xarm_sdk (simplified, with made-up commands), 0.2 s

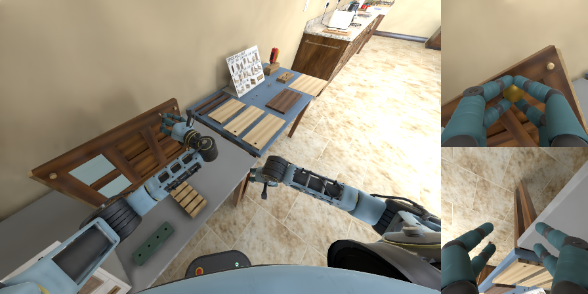R 413 -248 857, 32 -13 -94, 39 92 1, 59, tips 19 -38 131, 19 38 131, -19 38 131, -19 -38 131. L 603 123 1091, 77 63 0, 55 -67 -50, 0, tips 19 5 128, 19 -9 131, -19 -11 128, -19 7 130. Base. Camera 130 -13 1463, 63 -10 -77, -16 -99 0
right.set_servo_cartesian([412.9, -247.6, 856.8, 179.6, 20.2, 156.9])
right.set_gripper_position(450)
right.move_thumb(18.7, -37.7, 130.8)
right.move_index(18.6, 37.6, 131.0)
right.move_middle(-18.6, 37.8, 131.4)
right.move_ring(-18.6, -37.7, 131.0)
left.set_servo_cartesian([603.3, 122.6, 1090.7, -90.1, -60.2, -50.5])
left.set_gripper_position(0)
left.move_thumb(19.4, 5.3, 128.0)
left.move_index(18.6, -9.2, 130.8)
left.move_middle(-18.6, -11.1, 128.4)
left.move_ring(-18.6, 7.0, 130.2)
base.move(0.0, 0.0, 0.0)

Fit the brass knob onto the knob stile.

right.set_gripper_position(452)
right.move_thumb(18.7, -37.9, 131.6)
right.move_index(18.6, 38.0, 131.0)
right.move_middle(-18.6, 38.1, 131.4)
right.move_ring(-18.6, -38.5, 130.9)
left.set_servo_cartesian([607.9, 126.1, 1091.2, -90.1, -60.2, -50.5])
left.move_thumb(19.1, -0.9, 124.8)
left.move_index(18.6, 8.9, 122.1)
left.move_middle(-18.6, -0.9, 124.0)
left.move_ring(-18.6, -11.4, 120.6)
base.move(0.0, 0.1, 0.0)
